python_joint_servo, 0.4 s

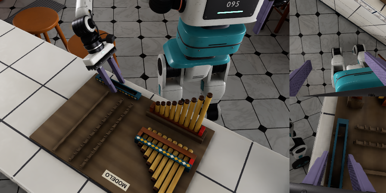R joints 69 131 -88 125 -57 56 111, 241 -441 941, 33 38 -87, 76 -65 0, 46. L joints 138 32 -91 110 -43 98 -98, 289 98 1200, 0 0 -100, 0 -100 0, 128. Torso joints 372. Base. Camera 894 -470 1668, -62 14 -77, 17 98 4
right.servo_j([1.196, 2.278, -1.532, 2.182, -0.995, 0.978, 1.943])
right.gripper.move(0.046)
left.servo_j([2.415, 0.555, -1.584, 1.919, -0.743, 1.715, -1.717])
left.gripper.move(0.128)
torso.move(0.372)
base.move(0.000, 0.000, 0.000)

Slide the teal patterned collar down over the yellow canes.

right.gripper.move(0.000)
